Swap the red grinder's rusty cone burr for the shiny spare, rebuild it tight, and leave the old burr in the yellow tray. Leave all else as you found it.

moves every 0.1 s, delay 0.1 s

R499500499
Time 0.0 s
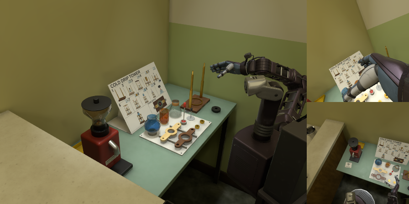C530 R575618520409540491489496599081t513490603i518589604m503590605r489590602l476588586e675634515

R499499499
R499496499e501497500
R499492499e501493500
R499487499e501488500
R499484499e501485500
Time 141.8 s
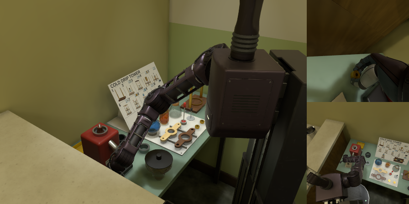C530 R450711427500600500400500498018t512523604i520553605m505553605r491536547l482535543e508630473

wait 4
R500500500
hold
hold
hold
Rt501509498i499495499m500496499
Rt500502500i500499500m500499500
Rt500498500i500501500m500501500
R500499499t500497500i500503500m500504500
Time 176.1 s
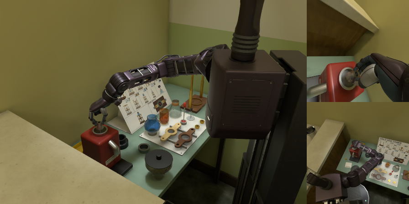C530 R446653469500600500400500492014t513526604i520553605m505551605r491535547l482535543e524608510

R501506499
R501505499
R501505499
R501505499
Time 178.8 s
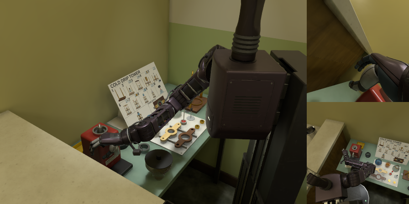C530 R450668432445583497417445496035t513515604i520563605m506564605r492534555l482532550e533638489

R497547497502501467500
R496542499501501464500
R496541499501500467500i500501500
R498536499501500478500
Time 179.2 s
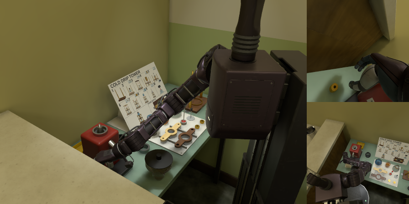C530 R450689430480598500402480498035t513515604i520563605m506564605r492534555l482532550e524638483

R500529499
R502517499500500497500
R501507499
hold
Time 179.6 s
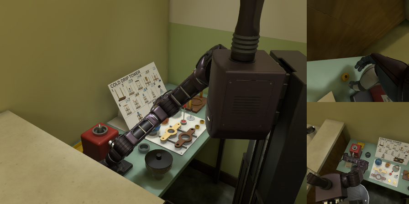C530 R450701430500600500400500497036t513515604i520563605m506564605r492534555l482532550e519638477

hold
hold
R501507496
R502514493
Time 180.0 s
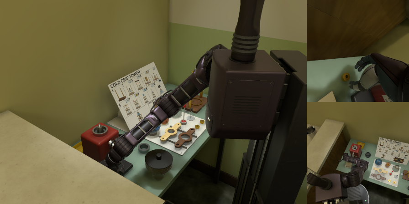C530 R450701430500600500400500497036t513515604i520563605m506564605r492534555l482532550e519638477

R502519492
R502519494
R501516497
R501512498
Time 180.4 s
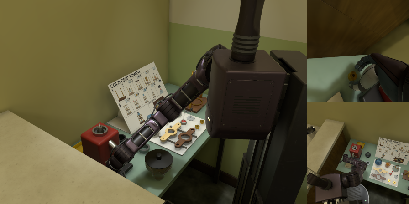C530 R450709428500600500400500497036t513515604i520563605m506564605r492534555l482532550e520640472

R500506499
hold
R500500499
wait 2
Rt500505500i500496500m500495500
hold
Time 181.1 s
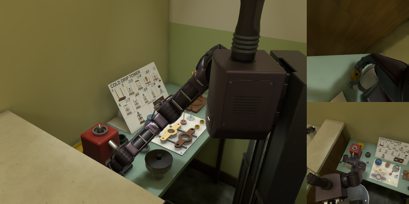C530 R450711427500600500400500497036t513515604i520563605m506564605r492534555l482532550e520641470

Ri500496500m500495500
Rt500504500i500496500m500495500
Ri500496500m500495500
Rt500504500i500496500m500495500
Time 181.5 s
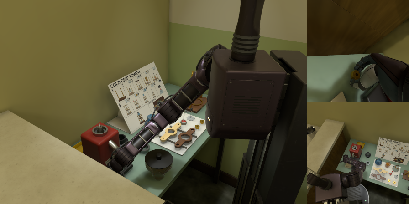C530 R450711427500600500400500497025t513520604i520558605m506557605r492534555l482532550e520641470

Rt500504500i500496500m500499500
Rt500499500i500496500
Rt500501500i499500500m500498499
Rt500507498i499499499m499495498
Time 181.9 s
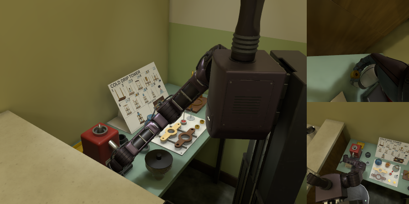C530 R450711427500600500400500497021t513522605i520554605m506555606r492534555l482532550e520641470

Rt501514497i499497499m499493498r500500497l500500498
Rt501517495i499494498m499492497l501500498
R501499499t501515496i499493498m500492497
R501498499r500500498l501501498
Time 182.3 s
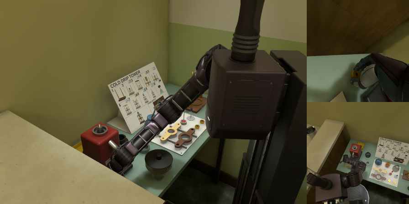C530 R450711427500600500400500497018t513524604i520555605m505554605r492534553l482532549e520641470

R500495499r500500498e498497504
R500491499r500500498l500500498e497496506
R500486499
R501484500t500514496r500500498l500500498
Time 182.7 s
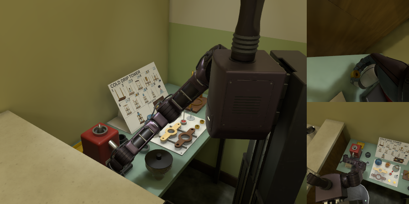C530 R450710427500600500400500497018t513524604i520554605m505554605r492534551l483533546e519640472

R500486499
hold
R500498499r500501498l500501499
hold
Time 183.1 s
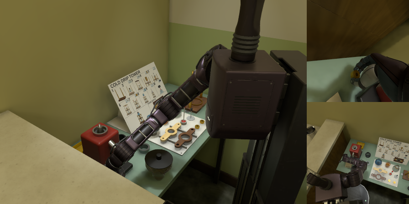C530 R450705427500600500400500497018t513524604i520554605m505554605r492534549l482533545e519639474

hold
R500488499500495500500
R500475499500489500500r500501499l500501499
R500459499500480500500
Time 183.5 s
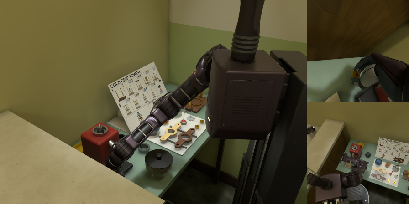C530 R450702427500600500400500493018t512524604i520554605m505554605r492535548l482534544e519639475

R501451500500473500500e485468535
R501447501500467500500e482459536
R500447502500463500500e481453534
R499448506500462500500
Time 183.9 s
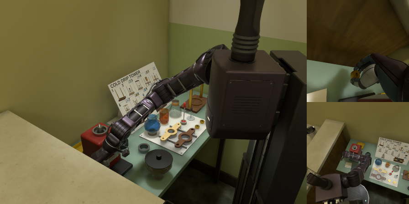C530 R451684428500600500410500457018t512524604i520554605m505554605r492536547l482535543e514627487

R498451512500461499500
R498455520500462499500
R497460525500462499500
R495464531499462500500
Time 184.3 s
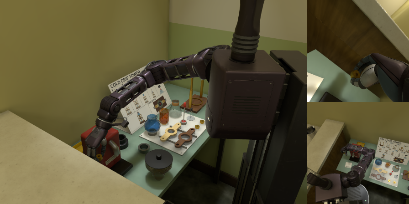C530 R450665434500600501443501418018t512524604i520554605m505554605r492536547l482535543e508609498

R494468536499462500500
R494473542499462500500
R494477544500463499500e490486494
R495481541500468499500e486482492
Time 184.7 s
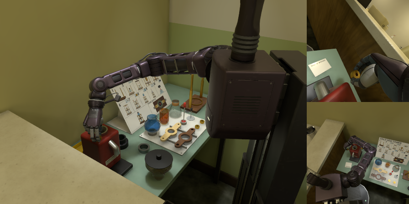C530 R448654449499600500491500400018t512524604i520554605m505554605r492536547l482535543e507601500

R496484536500474500500e485479492
R497489531500479500500e483471491
R497493527500482499500e481465486
R497497523500487500500e482467485
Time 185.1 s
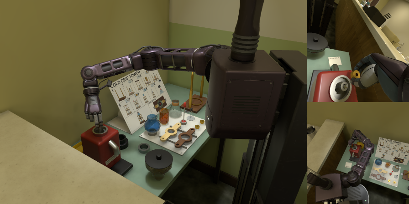C530 R446649464500600499526499403018t512524604i520554605m505554605r492536547l482535543e502593497

R498499515501492501500e489478489
R500500507e495490495
hold
hold
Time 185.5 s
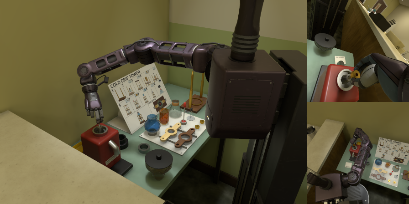C530 R445648469500600500536500407018t512524604i520554605m505554605r492536547l482535543e497583493

R501499499
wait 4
R502499499
hold
hold
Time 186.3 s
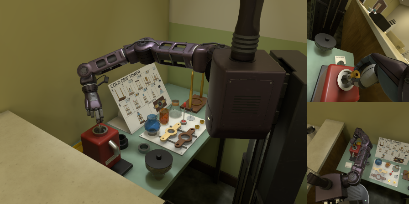C530 R446648469500600500536500407018t512524604i520554605m505554605r492536547l482535543e497583493

hold
R501500498
R501502497
R501504497
R501505498
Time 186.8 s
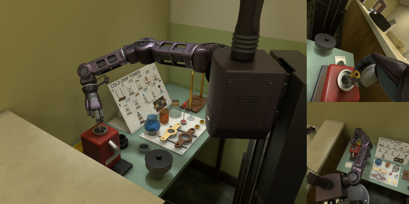C530 R446649469500600500535500407018t512524604i520554605m505554605r492536547l482535543e497583493

R501505499
R501505499
R501504499
R501504499
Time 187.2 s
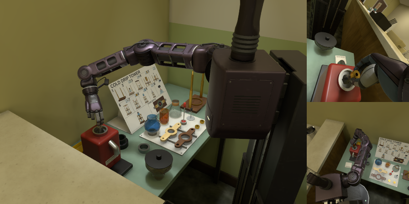C530 R446651469500600500536500407018t512524604i520554605m505554605r492536547l482535543e496585493

R501503499
hold
R502500499
hold
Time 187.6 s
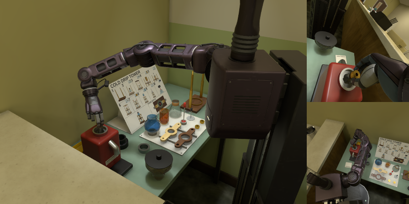C530 R446653469500600500535500407018t512524604i519554605m505554605r492536547l482535543e496586492

hold
R501499499500515500500
R502500499500531500500
R502500499500545500500
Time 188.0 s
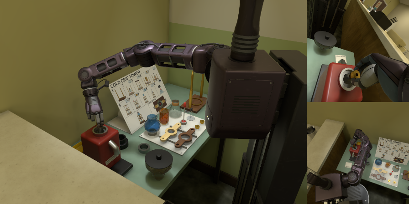C530 R446653469500600500530500405018t512524604i520554605m505554605r492536547l482535543e497586494

R501500499500552500500
R501500499500555500500
R501500499500554500500
R501499498499541501500
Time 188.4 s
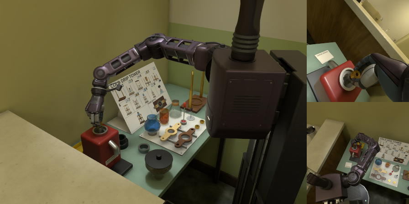C530 R446653469500600501464501407018t511524604i520554605m505554605r492536547l482535543e509581507

R501499498499526501500e500474499
R501500499500517500500t504514496m500491497
R500500499501515500500
R501500499501515500500e492479490
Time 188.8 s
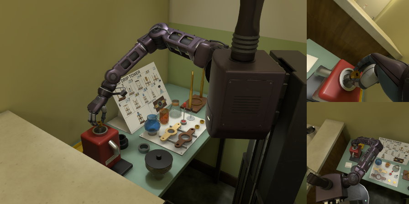C530 R446653468500600500428500431018t511524604i520554605m505554605r492536547l482535543e511571508

R501500499500515500500
R502500499500515499500e499494498
R502500498500518499500e507509508
R502500498500523500500
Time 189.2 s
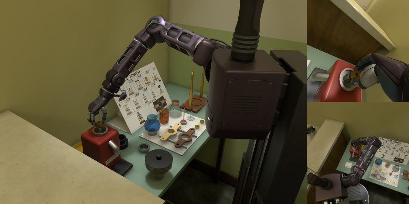C530 R446653468500600500416500446018t511524604i520554605m506554606r492536547l482535543e509565505

R501500499500526501500
R501500499500527501500t506515496
R501500499500532500500e503524504
R501500499500543500500
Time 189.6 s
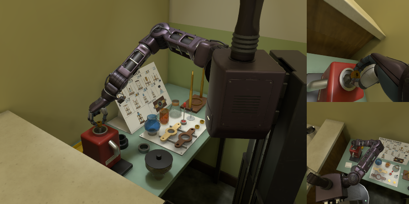C530 R446653468500600500403500476018t511524604i520554605m506554606r492536547l482535543e513574510

R500500499500553500500
R500500499501556500500e473507477
R500500498501557499500e467497469
R501500498501557499500
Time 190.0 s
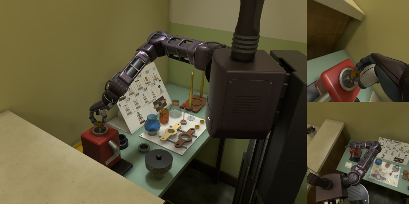C530 R445653469500600499408500539018t513524604i520554605m506554606r492536547l482535543e508580506

R501500499500557499500
R501501499500557500500e463468445
R500500500501558500500t502514496e466467440
R500499500501558499500e474479443
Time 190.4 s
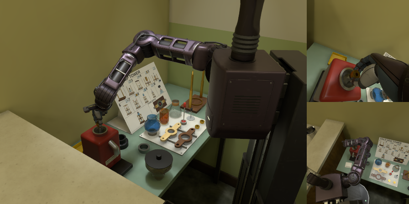C530 R446653469500600499461501592018t514524604i520554605m506554605r492536547l482535543e494574490

R500500500500554499500e481492452
R500500500500545499500e486497459
R501499499500532499500e491500471
R501499499500517500500
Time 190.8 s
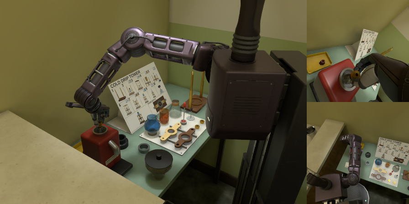C530 R445653469500600500530500595018t513523605i519553605m506553605r492536547l482535543e486568471

hold
R501500499
Ri500495499
Rt502513496i500496499m499493497
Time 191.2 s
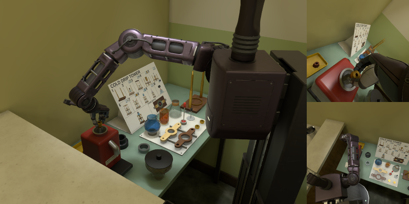C530 R445653469499600500544500590018t512523605i520553605m505554606r492536547l482535543e485568467

Rt501505499i500499500m500497499
R501499498500499499500t500499500i499501500m500501500
Rt500497500i499503500m501503500
R501499498500497499500t500495500i500505500m500505500
R501499499500486500500i500506500m500507500r500498502l500500502
R502499499500473500500i500503500m500505500r500499505l500499503
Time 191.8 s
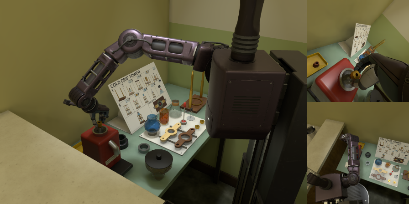C530 R445653469500600500542500591024t512520605i519557605m506557606r492536547l482535543e485568467

R502499499500458500500t501500500m500502500l501497504
R502499499500449500500i500500501r500500503l501499504e511485526
R502500499499444500500r500500502l500500503e516493540
R501500498499443500500i500501500l500500502e522506553
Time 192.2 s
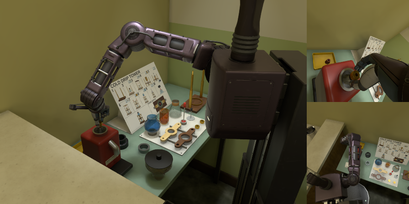C530 R445653469500600501492499600030t513518605i519560605m506561606r492534552l482533547e487562472

R500500498499443500500r500500502e528517559
R500499499500443500500l500500501e535526562
R501499499500442501500r500500502l500500501e540530558
R501499500500442501500e543530551
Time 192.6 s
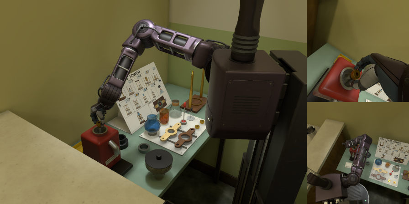C530 R446653468501600500424501565030t513518605i520561605m506561606r492534554l482533549e498567494

R501499500500442501500e541524541
R501500501500444500500
R500499501499455501500
R499500500499468501500
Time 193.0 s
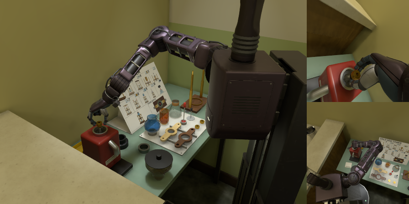C530 R446653468501600501400501492030t513518605i520561605m506561606r492534555l482533550e512575509

R499500499499477500500
R500500499500479500500e491484491
R500499500500479500500e496494496
R500499500501477500500
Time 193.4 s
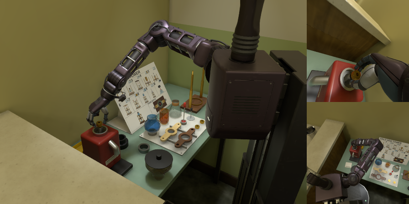C530 R446653468500600500411500455030t513518605i520561605m506561606r492534555l482533550e511569508

R501500499500473500500e511535512
R502499499500470500500
R502499500500468500500
R501499499500461501500
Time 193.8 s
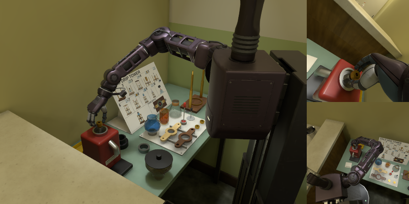C530 R446653469501600500431501427030t513518605i520561605m506561606r492534555l482533550e514579510

R500500498500451500500
R500500498499444500500
R500499498499443500500e464512461
R501499498500455501500
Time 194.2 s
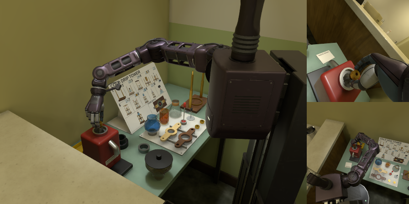C530 R445653469500600500486500401030t513518605i520561605m506561606r492534555l482533550e507588504

R501499498501470501500e479498474
R503500498501481500500e482490479
R503500498501484499500e479479474
R500499500501487500500e481477473
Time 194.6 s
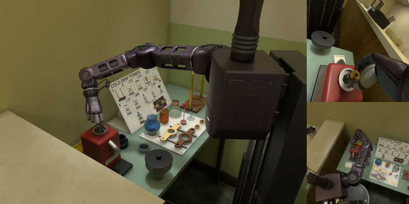C530 R446653468500600499534499406030t513518605i520561605m506561606r492534555l482533550e497588493

hold
R500498500
hold
hold
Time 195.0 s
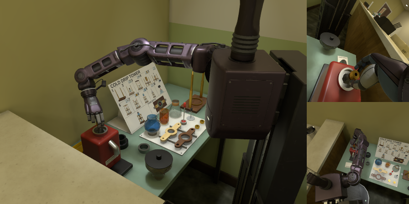C530 R445653468500600500545500411030t513518605i520561605m506561606r492534555l482533550e492582486

Rt500504500i500497500m500496500
R501500499t500505500i500496500m500494500
R501500499500501500500t500505500i500496500m500494500
R501499499500502500500t500505500i500495500m500494500
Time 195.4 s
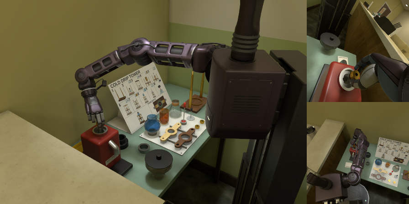C530 R445653469500600500544500410025t513521605i520558605m506558606r492534555l482533550e492582486

R501499499t500499500i500495500m500494500e503504504
R501499499500504500500i500497500m500499499e504505507
R502500500500515500500t500507498m500496498e511502519
R501500500501528500500t501514496i500497498m499494497r500500498l500500498e521500531
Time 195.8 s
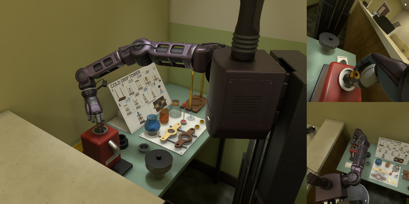C530 R445653468500600499542499409021t513521605i520555606m506554606r492534555l482533550e493583488

R501500500501542500500t502518495i499495498m499492497l501500498e534503543
R501499500500552500500i499494498r500500498
R501499499500557501500t502515496m500491497r500500498l501500498
R501499499500555501500t502514496i499493498r500500498
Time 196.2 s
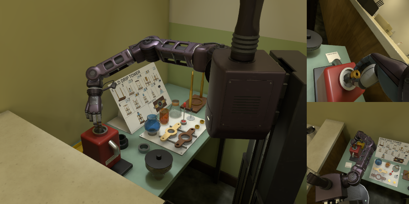C530 R445653469501600501492501400018t512524604i520555605m505555606r492534553l483533548e504583502

R501499498499543501500m500491496r500500498l500500498
R501499498499529501500
R501499498500520500500r499500498l500500498
R501499499500517500500
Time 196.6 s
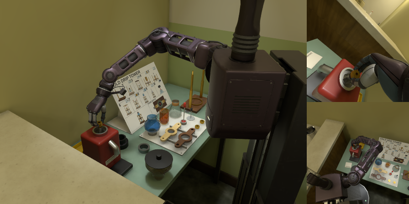C530 R445653469500600500437500423018t512524604i520555605m505554605r492534551l482533546e512576509

R501499499500518500500r500500498l500501498
R501499499500518500500e491476489
R501499499500517499500e494484492
R502499498500516499500r500501499l500501499e501496500
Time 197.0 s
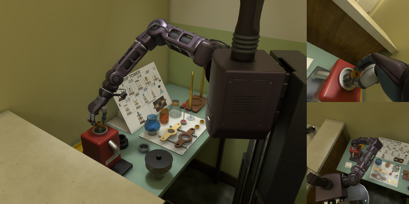C530 R445653469500600500420500440018t513524604i520555605m505554605r492534549l482534544e510567506

R502499498500516500500
R501499499500517500500
R501499499500517500500
R501499499500516500500t503514496r499501499
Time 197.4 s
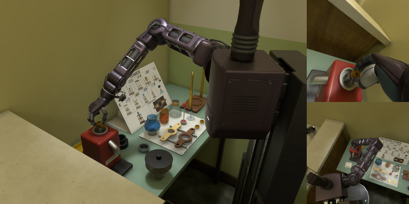C530 R446653469500600500409500459018t512524604i520555605m505555605r492535548l482535543e511569508

R501499499500516500500
R501499499500521500500e506518506
R501499499501535500500
R501499499501549500500
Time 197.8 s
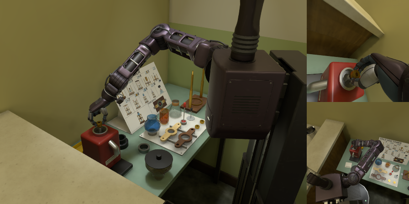C530 R446653469501600500402500481018t513524604i520555605m505554605r491536547l482535543e513575510

R501499499501556501500e478510482
R501499499500559501500e470503473
R501499498500558500500e464493464
R501500498500558499500
